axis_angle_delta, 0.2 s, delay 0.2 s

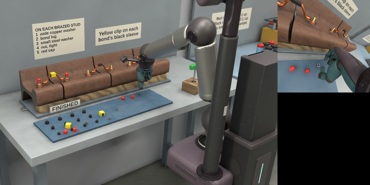R 520 7 850, 0 0 -100, 85 -53 0, 13, tips 17 27 106, 17 67 108, 6 43 74, -10 40 66, -21 39 59. Base. Camera -711 1003 1539, 71 -57 -41, -61 -79 4

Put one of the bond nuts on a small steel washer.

position: 0.1 -0.1 -3.5; rotation: -0.11 -0.12 0.99 2.2; gripper: 1.3; thumb: 0.1 0.0 0.0; index: 0.0 0.0 0.0; middle: 0.0 0.0 0.0; ring: 0.0 -0.1 0.0; little: 0.0 0.0 -0.1
base: 0.0 0.0 0.0
